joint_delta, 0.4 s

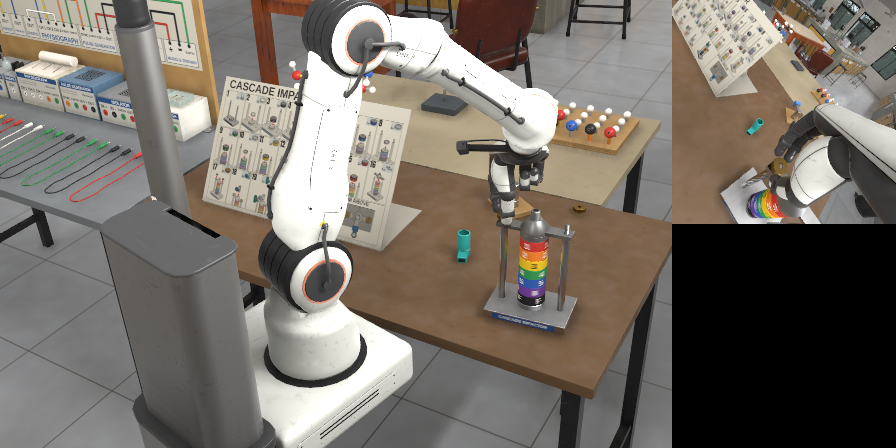R joints 15 10 119 39 46 -106, 578 -9 235, 1 -1 -100, 74 67 0, 32, tips 22 40 176, 33 93 178, 9 93 178, -14 58 87, -31 57 79. Torso joints 572. Base. Camera -611 -814 1083, 58 63 -52, 71 -70 -7

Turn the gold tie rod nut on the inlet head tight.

R506648292259869126496t500503500i500496500m500496500r500499507l501499505 B500500500
